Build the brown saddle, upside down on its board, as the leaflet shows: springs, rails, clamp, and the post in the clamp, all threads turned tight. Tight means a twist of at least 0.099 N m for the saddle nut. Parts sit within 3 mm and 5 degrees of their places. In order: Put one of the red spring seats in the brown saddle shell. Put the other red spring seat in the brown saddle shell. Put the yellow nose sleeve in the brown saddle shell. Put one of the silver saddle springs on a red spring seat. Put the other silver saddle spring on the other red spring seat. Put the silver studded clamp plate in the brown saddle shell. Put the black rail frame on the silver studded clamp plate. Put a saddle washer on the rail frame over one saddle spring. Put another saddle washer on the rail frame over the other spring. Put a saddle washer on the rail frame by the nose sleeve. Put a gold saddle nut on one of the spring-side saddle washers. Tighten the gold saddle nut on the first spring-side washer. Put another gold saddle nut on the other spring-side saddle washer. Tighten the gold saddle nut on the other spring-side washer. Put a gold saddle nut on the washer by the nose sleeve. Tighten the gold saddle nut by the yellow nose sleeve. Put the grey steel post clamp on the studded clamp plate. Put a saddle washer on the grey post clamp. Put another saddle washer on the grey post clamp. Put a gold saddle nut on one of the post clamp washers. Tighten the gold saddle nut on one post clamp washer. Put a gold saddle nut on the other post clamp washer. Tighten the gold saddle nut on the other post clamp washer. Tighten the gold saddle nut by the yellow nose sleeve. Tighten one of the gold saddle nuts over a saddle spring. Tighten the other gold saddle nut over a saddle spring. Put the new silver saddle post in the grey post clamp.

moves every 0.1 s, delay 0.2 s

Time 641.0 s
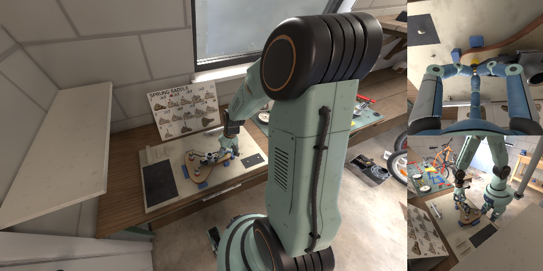C550 R528654350500600500403500524009t500487632i512505633m490507632e535520302 E478551

R500501500500511500500i488496492m508492493
R500501500500507500500
R500501500500505500500t500508495i486496490m509491492
R500501500500504500500
R500501500500504500500t500509494i485496489m510489491
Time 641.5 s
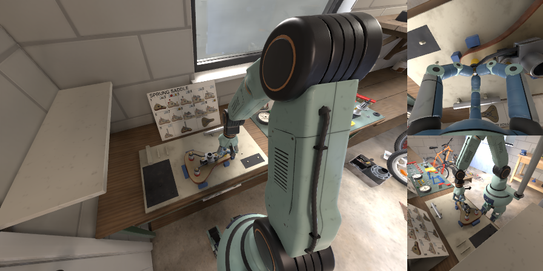C550 R528654350500600500410500543009t500487632i512504633m490507632e535520302 E478551

R500501500500504500500t500510494i484496488m510489490
R500501500500503500500i483495487m511488489
R500501500500503500500t500511493i482495487
R500501500500504500500i482495486m512487488
R500501500500504500500t500512492i481495485m513487487
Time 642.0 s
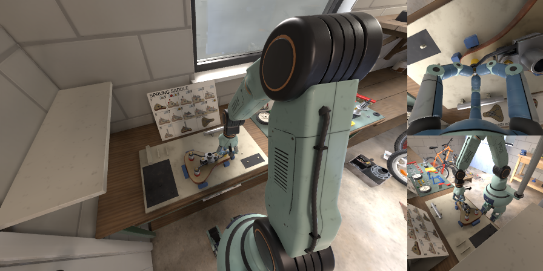C550 R528654350500600500413500549010t500487633i512504633m490508632e535520302 E478551

R500501500500504500500
R500501500500504500500t500513491i480495484m514486486
R500501500500504500500i479494483m514485485
R500501500500503500500
R500501500500503500500t500514490i478494482m515484484
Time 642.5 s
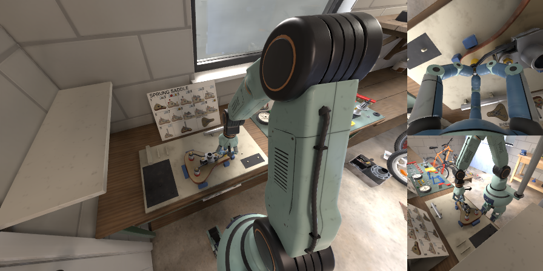C550 R528654350500600500416500555010t500487633i512504633m490508632e535520302 E478551

R500501500500504500500
R500501500500504500500
R500501500500504500500
R500501500500504500500i477495482
R500501500500506500500
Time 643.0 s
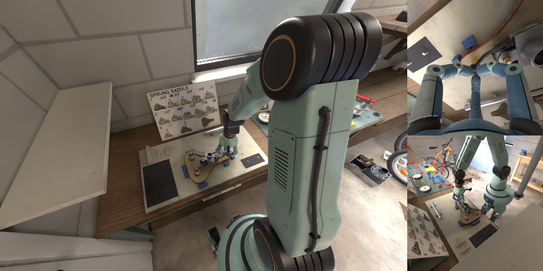C550 R528654350500600500420500560009t500487633i512504633m490507632e535520302 E478551

R500501500500509500500
R500501500500511500500
R500501500500510500500
R500501500500506500500i478495483m514483484
hold
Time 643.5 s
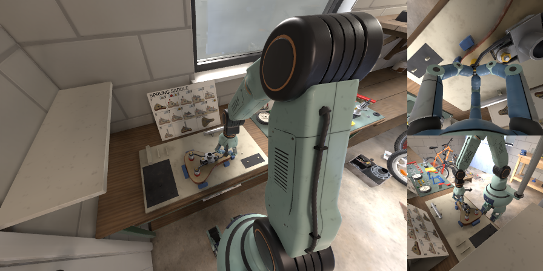C550 R528654350500600500427500569009t500487633i512504632m490508632e535520301 E478551

hold
R501502500500504500500
R501502500500509500500
R500502500500510500500
R500502500500510500500
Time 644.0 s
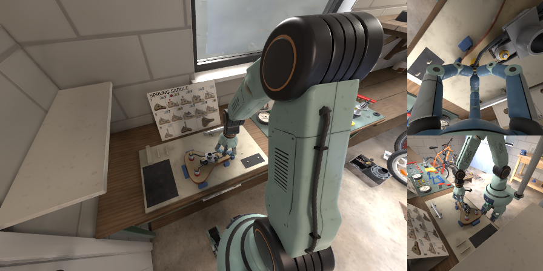C550 R528653350500600500435500576008t500488633i511505632m489505632e535520301 E478551

R501502500500510500500
R501502500500510500500
R500502500500510500500
R500502500500510500500
R500502500500511500500
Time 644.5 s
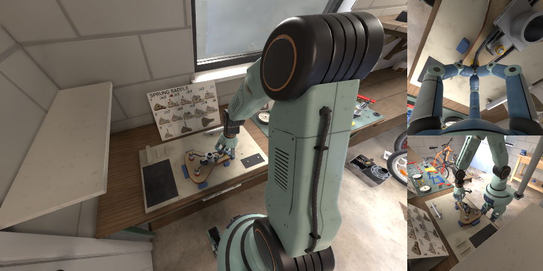C550 R528653350500600500451500587008t500488632i510505632m489505632e535520301 E478551

R500502500500510500500
R501502500500508500500
R501502500500505500500m516487484
R500502500500504500500
R500502500500504500500
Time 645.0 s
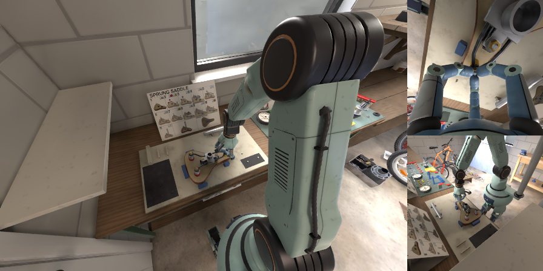C550 R528653350500600500466500594008t500488632i510505632m489505632e535520301 E478551

R500502500500504500500
R500502500500504500500
R500502500500504500500
R500502500500504500500
R500502500500503500500
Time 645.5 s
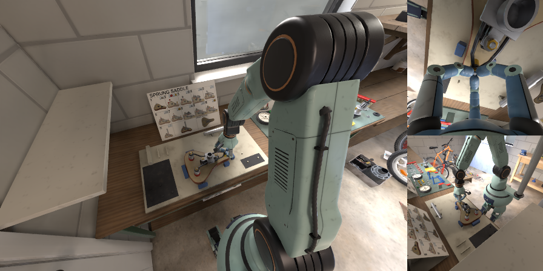C550 R528653350500600500472500596008t500488632i510505632m489505632e535520301 E478551

R500502500500504500500
R500502500500504500500
R500502500500504500500
R500502500499504500500
R500502500499504500500
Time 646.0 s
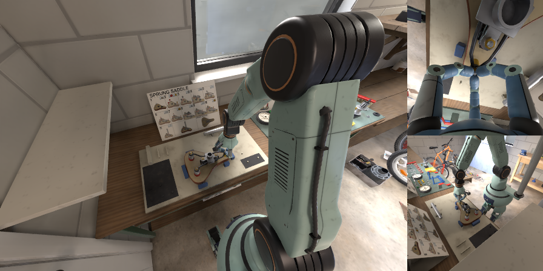C550 R528653350500600500479500598008t500488632i510505632m489505632e535520301 E478551

R500500500500499500500
Rm517488484
hold
hold
hold
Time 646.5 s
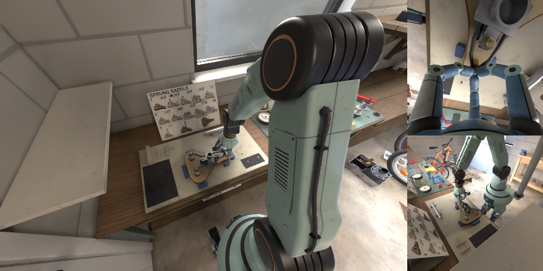C550 R528653350500600500480500598008t500488632i510506632m489505632e535520301 E478551

R500500500500505500500
R500500500500508500500
hold
R500500500500502500500
hold
hold
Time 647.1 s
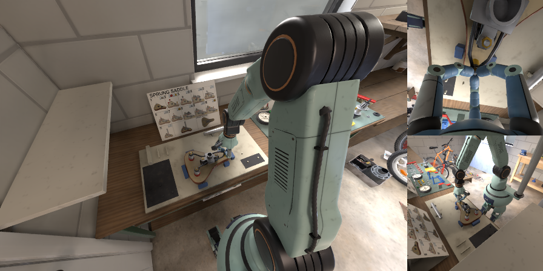C550 R528653350500600500487500599008t500488632i510506632m489505632e535520301 E478551

Rt500507496i489497493m510493493
Rt500501500i499500500m501500500
Rt500498500i502501500m498501500
Rt500495500i504502500m496502500
Rt500492500i506504500m494504500
Rt500494500
Rt500497500m498502500
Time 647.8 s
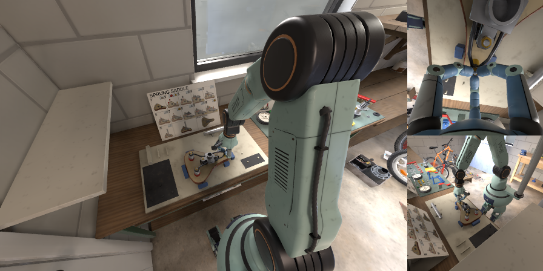C550 R528653350500600500488500599011t500487632i511506632m488506632e535520301 E478551

Rm499501500
hold
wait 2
R499492499
R496484497500502500500t500501500i499499500m501500500
R487482491500505500500
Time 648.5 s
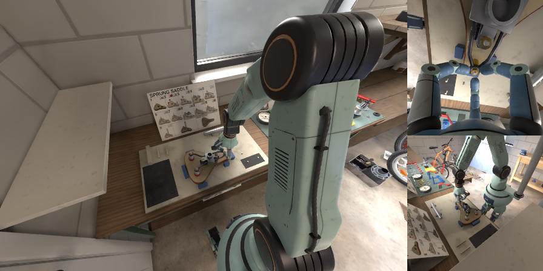C550 R528653350500600500488500599022t500481633i516510633m483509633e535520301 E478551

R478484485500509500500
R468487478500512500500
R462490473500515500500
R460491471500516500500
R459491470500516500500
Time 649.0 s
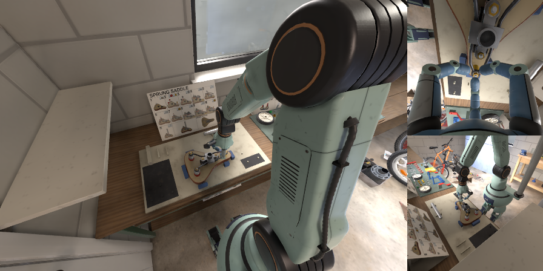C550 R518645343500600500500500600020t500482633i515509633m484509633e533515292 E478551

R460491470499516501500
R462492472499515501500
R468498478500512501500
R475504483500510501500
R486511490499506501500
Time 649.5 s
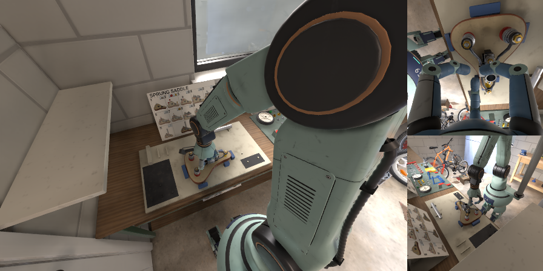C550 R497640328501600501529499596020t500482633i515509633m484509633e529511282 E478551

R494514496
R499510499
hold
hold
hold
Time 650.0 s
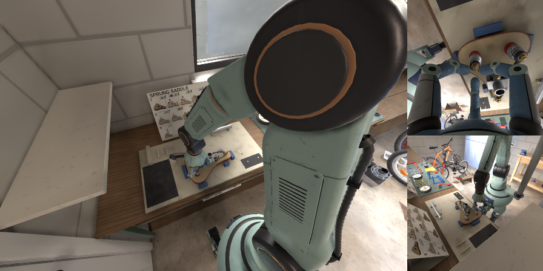C550 R490645323500600500538500592020t500482633i515509633m484509633e525513284 E478551

R500500500500495500500
R500500500500489500500
R500501500500485500500
R500501500500482500500
R500501500500481500500
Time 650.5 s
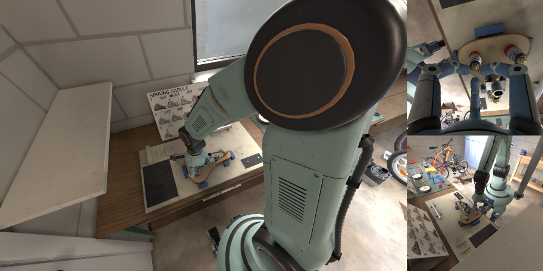C550 R490645323500600500531500595020t500482633i515509633m484509633e525513284 E478551

R500500500500481500500
R500500500500482500500
R500501500500482500500
R500501500500481500500
R500501500500481500500
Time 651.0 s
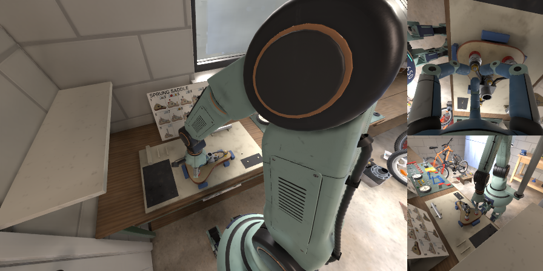C550 R490645323500600500497500600020t500482633i515509633m484509633e524513284 E478551

R500500500500481500500
R500500500500482500500
R500501500500482500500
R500501500500482500500
R500501500500483500500
